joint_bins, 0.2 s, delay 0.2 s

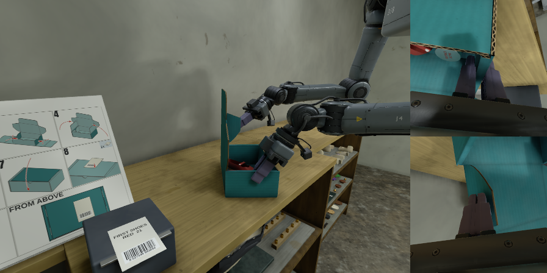R joints 1 12 -18 96 -32 -28 13, 529 -34 169, 62 60 -50, -70 72 0, 0. L joints -9 12 -31 101 38 -59 10, 439 190 69, 52 14 -84, -25 97 1, 15. Torso joints 718. Base. Camera 416 756 349, 29 -92 -28, -95 -30 -1

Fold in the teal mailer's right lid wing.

142 117 121 110 136 127 122 14 128 128 128 128 128 128 128 26 128 128 128 128
